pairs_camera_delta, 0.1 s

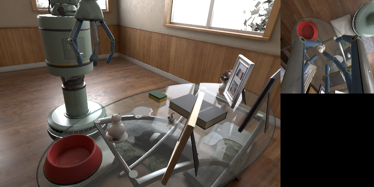R -178 -123 652, -5 92 39, 71 -25 66, 61, tips 0 -46 193, 53 -17 191, -5 -7 182, -33 45 192, -40 -13 192. Camera 1013, 4 -90 -44

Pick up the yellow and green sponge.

position x=+37 y=+3 z=+43 rotation rx=-1.9 ry=-5.6 rz=-2.5 grip=-1 thumb thumb_x=+0 thumb_y=+4 thumb_z=-1 index index_x=+0 index_y=+0 index_z=+0 middle middle_x=-3 middle_y=-4 middle_z=-5 ring ring_x=-1 ring_y=+1 ring_z=+0 little little_x=+0 little_y=+0 little_z=+0
